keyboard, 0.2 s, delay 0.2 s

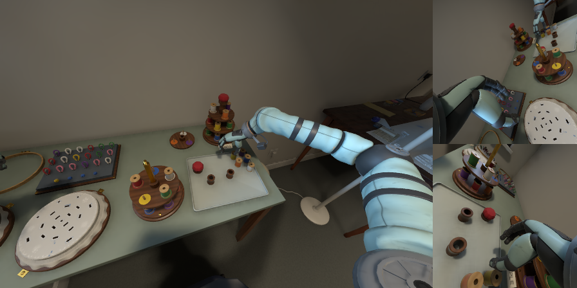R 90 434 394, -1 100 -1, -97 -1 24, 40, tips 13 13 105, 20 65 106, 6 65 105. L -390 247 133, 1 100 0, -27 0 -96, 39, tips 12 -13 104, 20 -65 105, 5 -65 105. Base. Head -20 31. Camera 519, 6 71 70, 100 -9 0

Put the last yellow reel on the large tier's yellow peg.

R> d6 f6 w7 e1
